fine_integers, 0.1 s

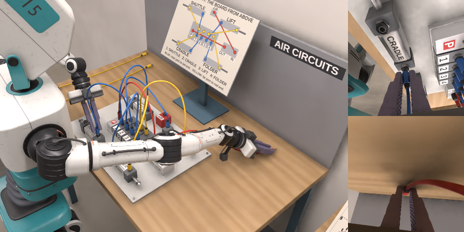R 818 -348 7, 80 -25 -55, 30 95 0, 15. L 288 91 79, -9 -62 -78, 99 -13 -1, 14. Base. Camera -70 -924 1000, 45 62 -64, 81 -59 0
81803,-34819,676,3267,21311,-1782,1474,28793,9115,7880,19577,17320,-6985,1448,0,0,0

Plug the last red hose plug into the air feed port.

81840,-34817,567,3268,21338,-1807,0,28945,9136,7773,19586,17338,-6892,0,-3,1,0
